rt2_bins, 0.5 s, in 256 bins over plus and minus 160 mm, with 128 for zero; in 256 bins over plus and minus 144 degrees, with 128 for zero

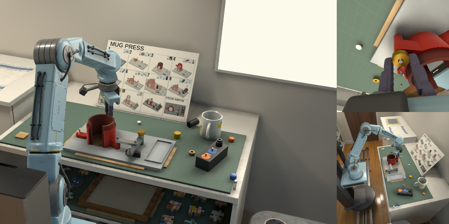R 578 20 976, 0 0 -100, -73 -68 0, 25. Base. Camera -823 -572 1762, 86 22 -46, 27 -96 5

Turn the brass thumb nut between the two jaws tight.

0 122 133 128 128 128 164 128 128 128 128
